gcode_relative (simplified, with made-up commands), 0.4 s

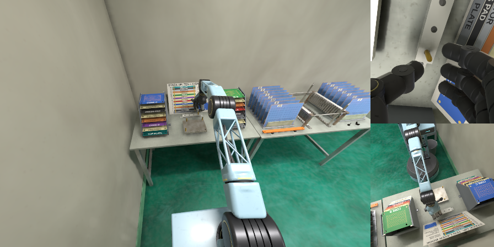R 1046 -52 98, 18 5 -98, 95 26 19, 22, tips 0 -24 176, 30 21 178, 0 22 178, -30 21 178. Base. Head -6 43. Camera 22 194 877, 73 -8 -68, -11 -99 0

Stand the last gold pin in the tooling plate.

G91 G1 X-0.8 Y0.0 Z-17.5 A0.0 B0.0 C0.0 S21.9
